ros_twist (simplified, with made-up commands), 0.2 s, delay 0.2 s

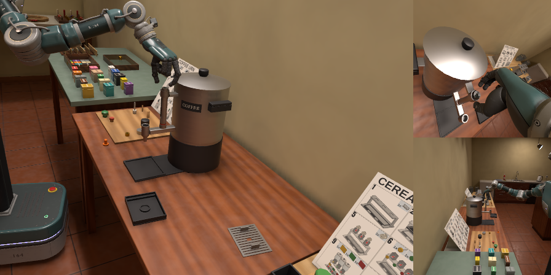R 623 -468 339, 2 -4 -100, 84 -55 3, 39, tips 15 20 124, 24 74 125, 6 74 125, -10 40 66, -22 39 60. Base. Camera 448 -1479 656, 29 85 -45, 96 -27 12

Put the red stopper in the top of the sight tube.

twist: {linear: {x: -0.087, y: 0.202, z: -0.034}, angular: {x: 0.03, y: 0.00, z: 0.00}}
gripper: {position: 0.039}
thumb: {thumb_x: 0.000, thumb_y: 0.000, thumb_z: 0.000}
index: {index_x: 0.000, index_y: 0.000, index_z: 0.000}
middle: {middle_x: 0.000, middle_y: 0.000, middle_z: 0.000}
ring: {ring_x: 0.000, ring_y: 0.000, ring_z: 0.000}
little: {little_x: 0.000, little_y: 0.000, little_z: 0.000}
cmd_vel: {linear: {x: 0.000, y: 0.000}, angular: {z: 0.00}}
